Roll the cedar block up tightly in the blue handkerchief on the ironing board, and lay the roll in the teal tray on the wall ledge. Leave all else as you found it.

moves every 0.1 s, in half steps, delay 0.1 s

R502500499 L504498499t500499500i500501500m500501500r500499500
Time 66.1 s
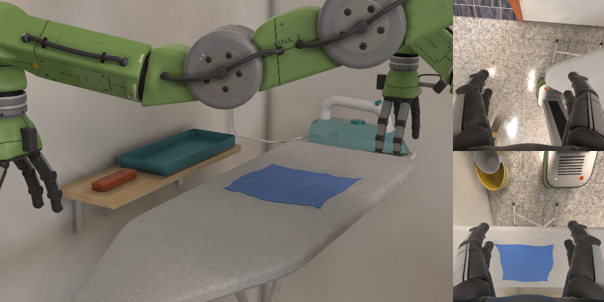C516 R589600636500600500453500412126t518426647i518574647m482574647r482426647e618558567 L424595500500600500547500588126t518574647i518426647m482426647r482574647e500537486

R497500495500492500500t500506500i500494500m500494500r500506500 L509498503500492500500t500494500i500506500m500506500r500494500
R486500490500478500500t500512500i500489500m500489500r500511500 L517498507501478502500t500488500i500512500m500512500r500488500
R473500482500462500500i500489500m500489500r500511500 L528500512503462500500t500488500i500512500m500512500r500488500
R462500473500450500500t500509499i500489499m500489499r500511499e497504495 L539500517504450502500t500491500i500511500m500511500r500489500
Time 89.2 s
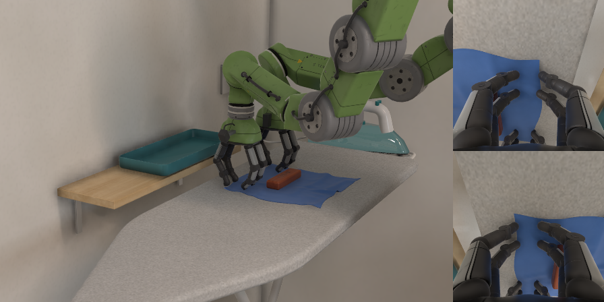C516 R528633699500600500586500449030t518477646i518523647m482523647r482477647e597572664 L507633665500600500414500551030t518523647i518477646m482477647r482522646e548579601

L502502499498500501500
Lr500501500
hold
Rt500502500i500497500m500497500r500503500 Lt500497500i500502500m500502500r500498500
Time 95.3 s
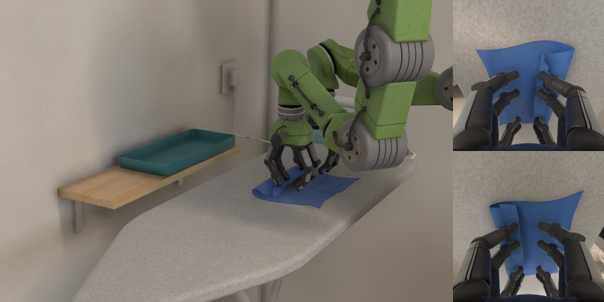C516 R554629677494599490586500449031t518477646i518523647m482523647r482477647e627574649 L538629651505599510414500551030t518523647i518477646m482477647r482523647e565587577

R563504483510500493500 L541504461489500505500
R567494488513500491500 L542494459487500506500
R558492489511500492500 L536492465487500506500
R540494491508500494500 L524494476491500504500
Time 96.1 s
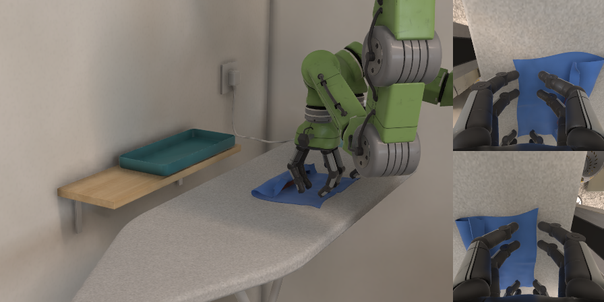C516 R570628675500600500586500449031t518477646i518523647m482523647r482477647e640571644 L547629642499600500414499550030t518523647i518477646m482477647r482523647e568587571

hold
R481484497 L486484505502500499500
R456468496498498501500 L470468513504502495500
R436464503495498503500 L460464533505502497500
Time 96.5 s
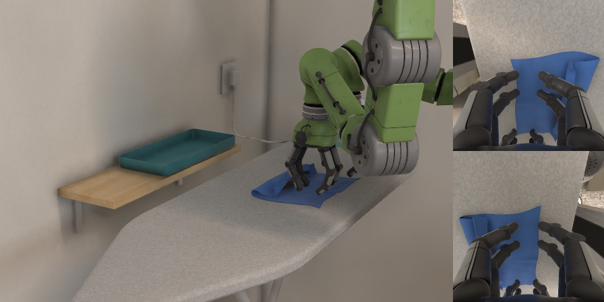C516 R565625674500600499586500449031t518477646i518523647m482523647r482477647e636571646 L544625643501600501414500551030t518523647i518477646m482477647r482523647e567587573

R428470509493500505500 L454470549505500497500
R421480513493500505500 L451482559507500495500
R424494517493500505500 L450494557507500495500
R441508514495500503500 L459508543506500498500
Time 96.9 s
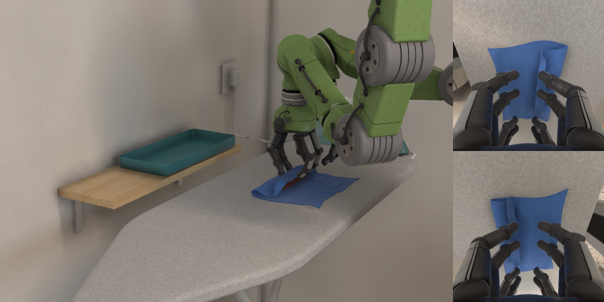C516 R549621677497600495586500450031t518477646i518523647m482523647r482477647e621572652 L534622655504600505414501551030t518523647i518477646m482477647r482523647e561585585

R462518509497500502500 L475516527504500499500
R483524504 L488524511
R497524500500500503500 L498526501
R507518495 L507518495
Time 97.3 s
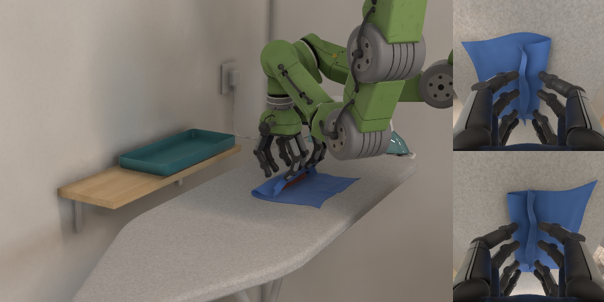C516 R544626679497600493586499450031t518477646i518523647m482523647r482477647e617574654 L530626659505600507414501551030t518523647i518477646m482477647r482523647e560585588

R510508493 L513508491
R519504489 L518504487
R526500484 L524502486
R529502482 L529502482
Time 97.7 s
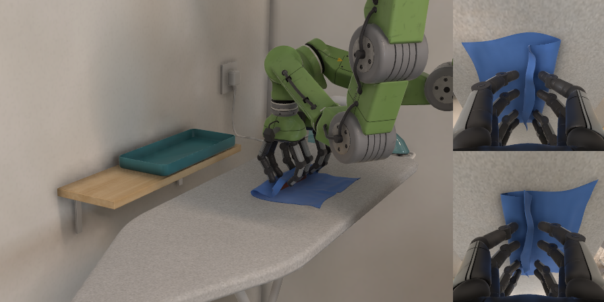C516 R547628677496600493586500450031t518477646i518523647m482523647r482477647e621574652 L534628657505600507414500551030t518523647i518477646m482477647r482523647e562586585

R531506481 L530504479
R529512482t500501500 L529510482
R527520483 L527516483
R530524484 L526522482
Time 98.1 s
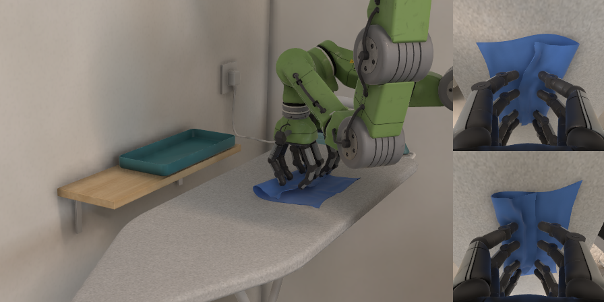C516 R552628673494600494586502450029t518479645i518523647m482523647r482478646e627574650 L539629653504600508414499551030t519523647i518477646m482477647r482522645e565586580

R532528487 L524524478499500498500
R529512492 L521512478r500502501
R533504494 L521504473
R538498495503500498500 L520498469496500501500
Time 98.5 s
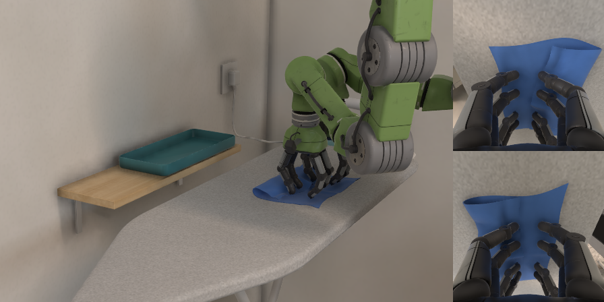C516 R559632672496600493586500449030t518477646i518523647m482523647r482477646e633574647 L544632649504600508414500551030t518523647i518477646m482477647r482523647e567587573

R542492500507500495500 L516492464492500503500
R542486515511500495500 L513488466490500507500
R538484523510500493500 L510484476490500507500
R524488517508500494500 L506488488
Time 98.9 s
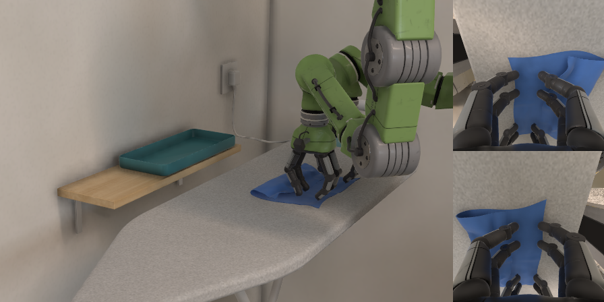C516 R568630674499600499586500450030t518477646i518523647m482523647r482477646e639572645 L547630642500600502414500551030t518523647i518477646m482477647r482523647e568587570

hold
hold
hold
hold
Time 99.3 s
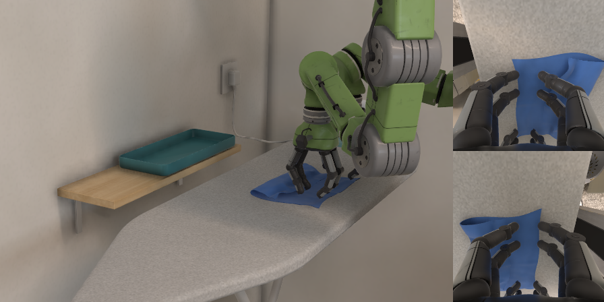C516 R569629675500600501586500450030t518477646i518523647m482523647r482477646e639572644 L547629642500600501414500551030t518523647i518477646m482477647r482523647e568587571

hold
R502510499498500501500 L500510497498500501500
R502520499 L500520497
R502522499 L500522500
R499518498 L500518500
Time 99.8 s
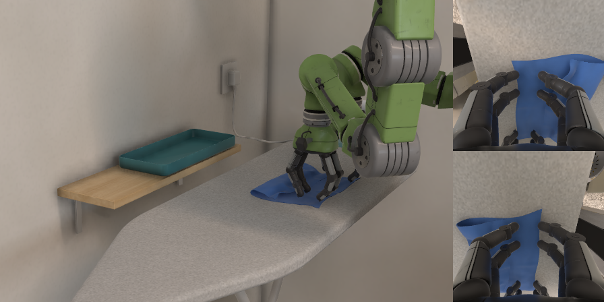C516 R569632675500600500586500450030t518477646i518523647m482523647r482477646e639573644 L547632641500600500414500551030t518523647i518477646m482477647r482523647e569587570

R500512500 L500510500
Rt500499500
Ri500499500
hold
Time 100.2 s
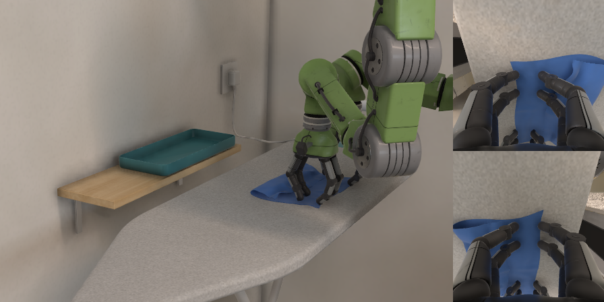C516 R569633675500600500586500450030t518477646i518523646m482524646r482477646e639573644 L547633642500600500414500551030t518523647i518477646m482477647r482523646e569587570

Rt500502500i500497500m500498500r500502500 Lt500497500i500502501m500503500r500497500
Rt500504500i500495500m500496500r500504500 Lt500495500i500504500m500505500r500495500
R498508501 L497508500
R497508502t500504500i500495500r500504500 L496508501t500494500i500505500m500505500r500495500
R495508503t500504500i500495500m500496500r500504500 L496508501t500494500m500505500r500495500
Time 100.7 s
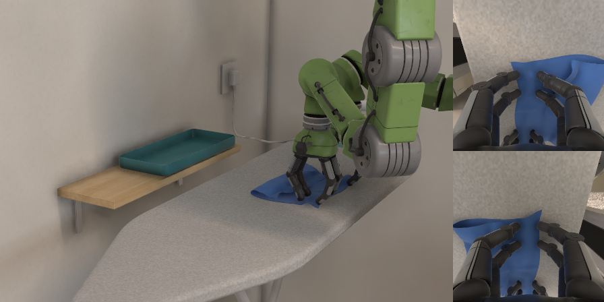C516 R568633675500600500586500450024t518481646i518521646m482522646r482480646e639573644 L546633642499600500414500551025t519519647i518479646m482481647r482520647e568587570

R495508503t500504500i500495500r500504500 L494508502t500494500i500505500m500505500r500495500
R495508503t500504500i500495500m500496500r500504500 L494508502t500499499i500505500m500505500r500495500
R493508505t500504500i500495500m500496500r500504500 L494508502i500505500m500505500r500495500
R493508505t500504500i500495500m500496500r500504500 L494508502i500505500m500505500r500495500
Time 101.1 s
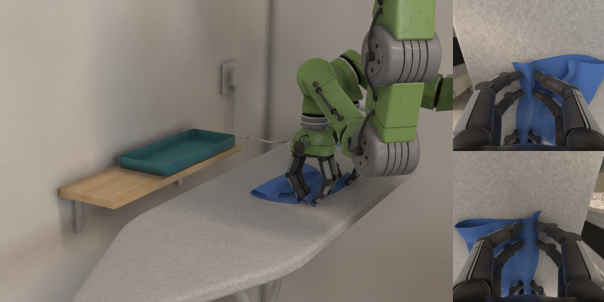C516 R567633676500600500586500450016t519485646i518517647m482520646r482484646e637573645 L545633643500600500414500551018t519516646i518482647m482485647r482515647e568587571

R493508505t500504500i500495500m500496500r500504500 L491508501i500505500m500506500r500495500
R493508505t500504500i500495500m500496500r500504500 L491508501i500505500m500506500r500495500
R493508505t500504500i500495500m500496500r500504500 L492508503498500501500i500505500m500506500r500495500
R493508505t500504500i500495500m500496500r500504500 L492508503i500505500m500506499r500495500
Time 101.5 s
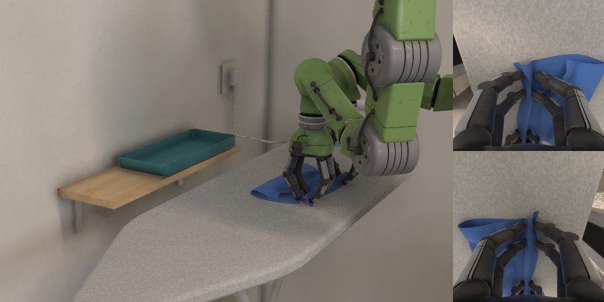C516 R566633677500600500586500450008t519490646i518514647m482518646r482489646e636574646 L545633643500600500414500551015t519517646i518486647m482490647r482511647e568587572

Rt500504500i500495500m500496500r500504500 Li500505500m500506499r500495500
R497504502t500504500i500495500m500496500r500504500 L493504500t500501500i500505500m500507499r500494500
R492490506t500504500i500494499m500496500r500504500 L488488504i500505500m500502499r500499499
R485472510t500504500i500499499m500496500r500504500 L482468510i500505500r500500499
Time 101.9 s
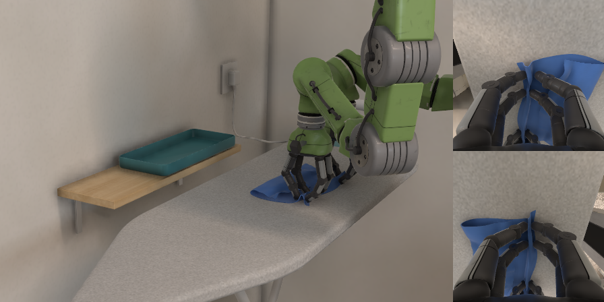C516 R565632677500600500586500450001t519494646i518511647m482514646r482493646e635574646 L543632644500600500414500551010t519518646i518491647m482491648r482508647e567587573

R478454513t500505500m500496500r500504500 L474450516i500505500r500501499
R473450514t500505500i500500499m500496500r500504500 L468444517i500505500
R463452521t500504500m500495500r500505500 L458448524i500505500
R455458526m500494500 L448456531t500496499i500507497m500507497r500493497
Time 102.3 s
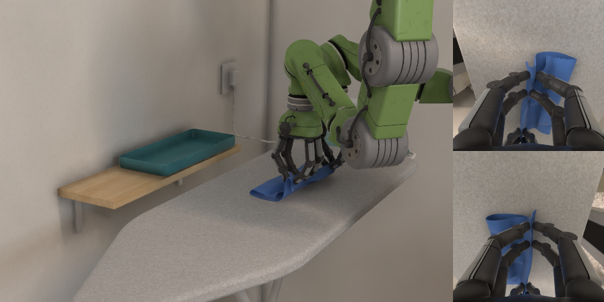C516 R559623681500600500586500450001t519497647i518514647m482512647r482495647e628572649 L536621648500600500414500551005t519518646i518497647m482491647r482509646e564585581

R446476531i500498499m500493499 L438476536t500485494i500520487m500522488r500478489e466476553
R442496533m500492499 L433496537t500475488i500531476m500534478r500466478e467476547
R446512531i500497499m500495498 L441516534t500474486i500533474m500537474r500463474
R456524524t500512493i500482492m500480490r500520489 L452530526t500475487r500463475
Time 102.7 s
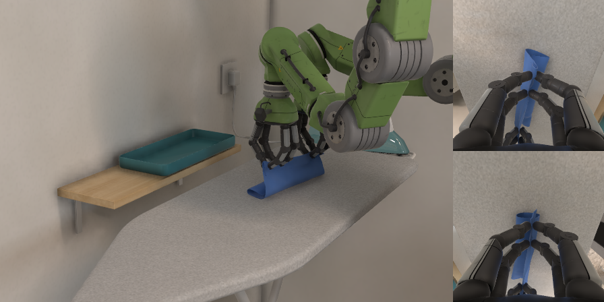C516 R547621688500600500586500450001t519498647i518515647m482511649r482495649e615570655 L523620656500600499414501551000t519515645i518500645m482493646r482508646e557581592

R470528516t500522487i500468483m500467480r500534478 L467536518
R481526511t500528480i500459474m500458470r500542468 L478532510
R491516504t500528481 L491520504
R500506500
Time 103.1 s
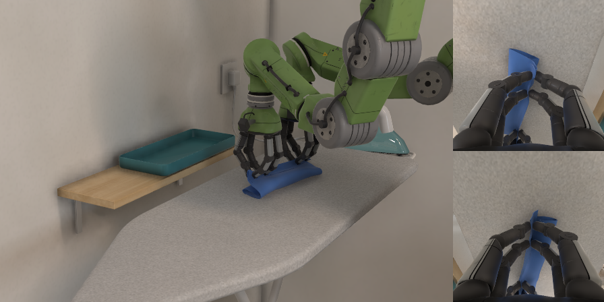C516 R542626691500600500586500450000t519499647i518514647m482510648r482496648e611572657 L517626659500600499414501551000t519515645i518500645m482493646r482508646e554580594

Rm500459471
hold
hold
hold
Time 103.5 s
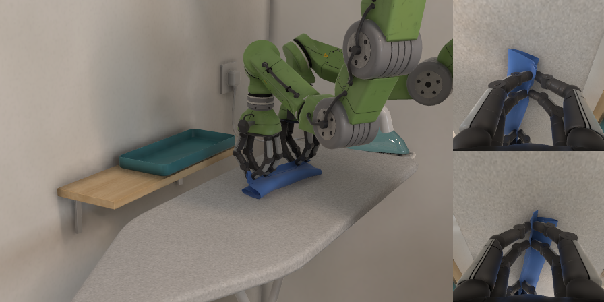C516 R542626691500600500586500450000t519499647i518514647m482510648r482496648e611572657 L517626659500600499414500551000t519515645i518500645m482493646r482508646e555581594

Rt500522485i500465479m500464476r500535474 Lt500480490i500527480m500532480r500469480
Rt500499496i500487493m500488492r500509492 Lt500497497i500502495m500508494r500493494
Rt500471501i500517500m500520499r500475499 Lt500519501i500470502m500477501r500523501
Rt500465501i500528500m500531499r500463499 Lt500527502i500459502m500466501r500534501
Rt500463501i500534502m500537500r500458500 Lt500529502i500458502m500462501r500537501
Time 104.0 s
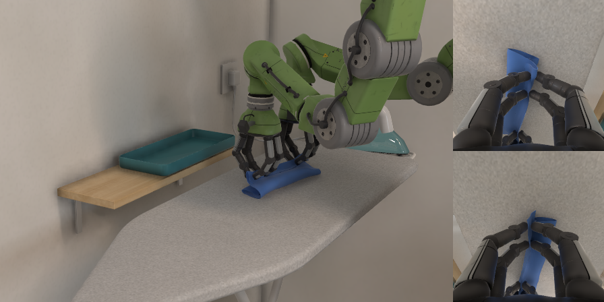C516 R542626691500600500586500450030t519477648i518523646m482522647r482481647e611572657 L517626659499600499414500551032t519528646i518480646m482479646r482522646e555581594

Rt500480499i500520500m500522500r500476500 Lt500514500i500477500m500478500r500522500
Rt500492499m500508500r500491500 Lt500504500m500492500r500508500
Ri500501500r500501500 Li500499500
Rm500499500r500501500 Lm500501500r500499500
Rm500499500r500501500
hold
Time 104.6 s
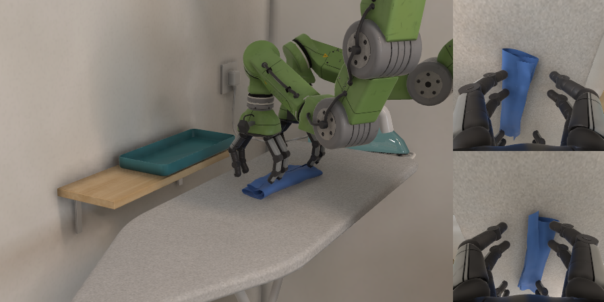C516 R542626691500600500586500450069t519458647i518542647m482542647r482458647e611572657 L517626659500600499414500551068t519542647i518458646m482458646r482542646e555581594

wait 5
R497502500 L497502495
R491508504 L488506489
R485512510 L478508489
R479510515 L472510495
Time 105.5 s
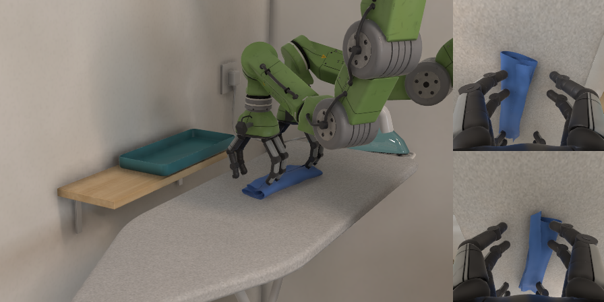C516 R540628692500600500586500450069t519458647i518542647m482542647r482458647e609573658 L515628658500600499414500551068t519542647i518458646m482458646r482542646e554581594

R474508516 L467508506
R471508515 L463508514
R470512516 L461514517m500505501
R470516516 L462522519m500507501
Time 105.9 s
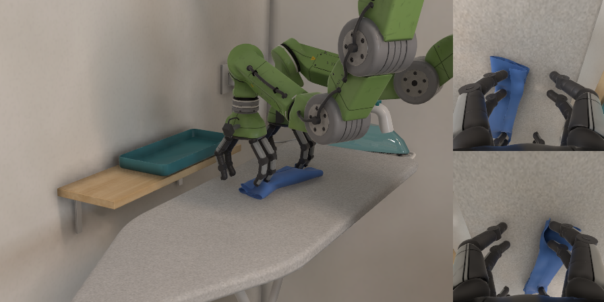C516 R534630696500600500586500450069t519458647i518542647m482542647r482458647e603572661 L508629661501600499414501551068t519542647i518458646m482448645r482542646e549578598

R473514517 L462526519m500513502
R473508517 L465526517m500516502
R476490512 L475512513m500516503
R484466501 L484468516m500504500
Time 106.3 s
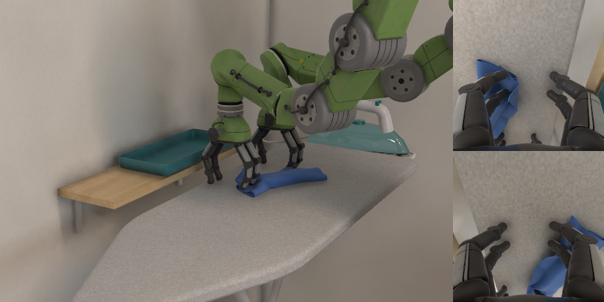C516 R528632699500600500586500450069t519458647i518542647m482542647r482458647e597571664 L500632665501600499414502551068t519542647i518458646m482461647r482542646e544575603

R506452484501504502500 L517450503503502505500
R531450461503510505500 L552450488505510507500m500496499
R550462443505514507500 L580464476506516508500m500496500
R564480434506518508500 L593482469506518508500
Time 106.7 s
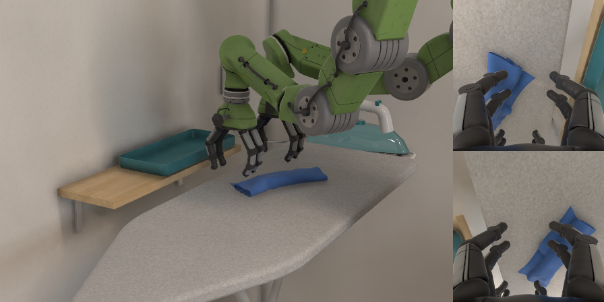C516 R533623693497600502583504444069t519458647i518542647m482542647r482458647e604571660 L508623664497600502417496556068t519542647i518458646m482460646r482542646e550578599

R561494440505518507500 L586494469503516505500
R548502454502514503500 L567500478502514503500
R529504472501508502500 L541502486501508502500
R512502489 L518502495500504500500
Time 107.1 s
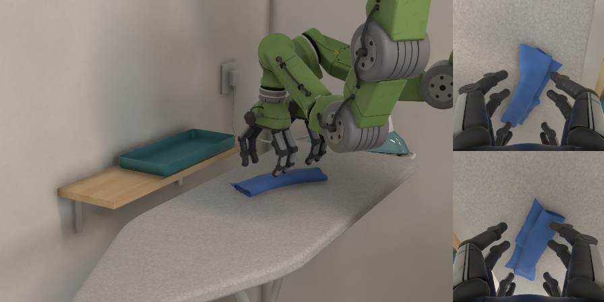C516 R543622683493600506577509436069t519458647i518542647m482542647r482458647e618573653 L523622659493600505423491563068t519542647i518458646m482459647r482542646e559582590

R502500496
L502500499
hold
hold
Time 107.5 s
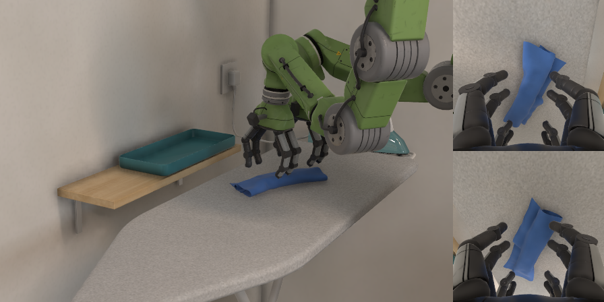C516 R543622683493600505577509436069t519458647i518542647m482542647r482458647e618573653 L523622659493600505424492564068t519542647i518458646m482459647r482542646e559582589

hold
R503500498 L503498498
hold
L502500499
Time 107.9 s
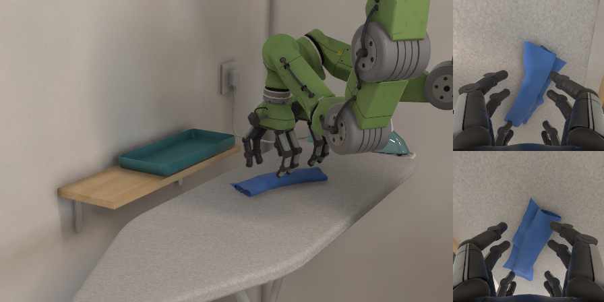C516 R543622683493600505577509436069t519458647i518542647m482542647r482458647e619574653 L523622659493600505424492564068t519542647i518458646m482459647r482542646e559582589

hold
hold
R505500494500510500500 L498500501500508500500t500503500i500497500m500496500r500503500
R509502489500518500500 L496502505500518500500t500504500i500496500m500495500r500504500
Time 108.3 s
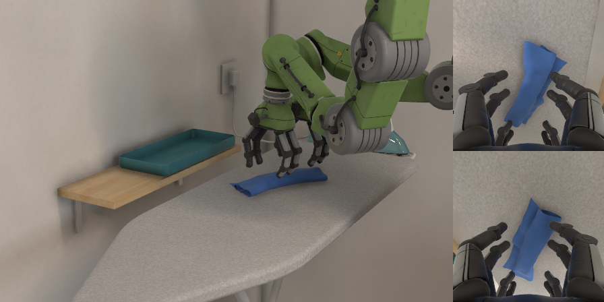C516 R544622682493600505575508434069t519458647i518542647m482542647r482458647e619574653 L523622659494600505425492566069t519543647i518458646m482458647r482542646e559582589

R511506485500528500500 L493504507501528502500
R512506482500534500500 L491506511501534502500
R513506481500536500500 L489508512500536500500
R515510482500534500500 L490510510500532500500
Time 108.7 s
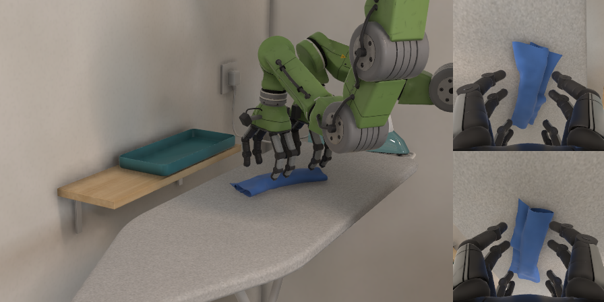C516 R546624679495600507558509419069t519458647i518542647m482542647r482458647e622575652 L521624662495600506442492581076t519546647i518454646m482454647r482545646e558581591

R511518488500526500500 L493516507501524502500
R506524491500516500500 L498524504503516500500
R503530493 L500530500
R502532496 L500530497
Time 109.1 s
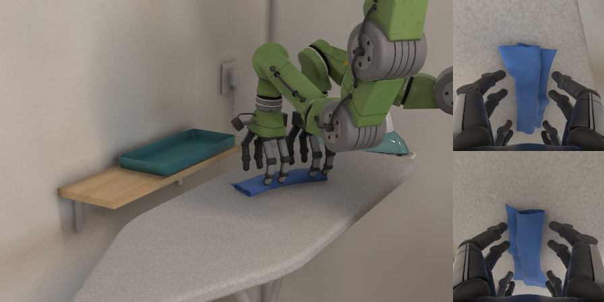C516 R547629677496600508546509412069t519458647i518542647m482542647r482458647e623576651 L520629663496600508453491588076t519546647i518454646m482454647r482546646e557582591

R502520499 L500518497
hold
hold
hold
hold
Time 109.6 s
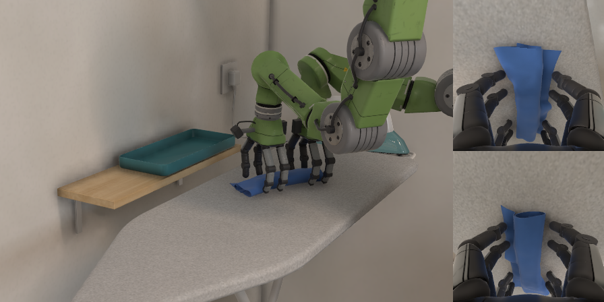C516 R548631677496600507547508412069t519458647i518542647m482542647r482458647e624577651 L520631663496600508453491588076t519546647i518454646m482454647r482546646e558582591

hold
R499498498 L499500498
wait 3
Rt500506500i500495500m500494500r500505500 L502498499t500494500i500506500m500505500r500494500
Rt500511500i500489500m500489500r500511500 Lt500489500i500512500m500511500r500489500
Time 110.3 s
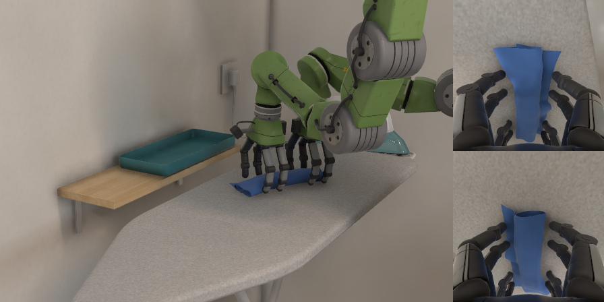C516 R547631677496600507547508412069t519458647i518542647m482542647r482458647e623577651 L520631663496600508453491588076t519546647i518454646m482454647r482546646e558582591

Rt500512500i500488500m500488500r500512500 Lt500488500i500512500m500512500r500488500
Rt500503499i500495499m500495499r500505499 Lt500488500i500512500m500512500r500488500
Rt500507499i500490498m500490498r500510498 Lt500497500i500504500m500504500r500496500
Rt500501500i500499500m500499500r500501500 Lt500494499i500510499m500509499r500490499
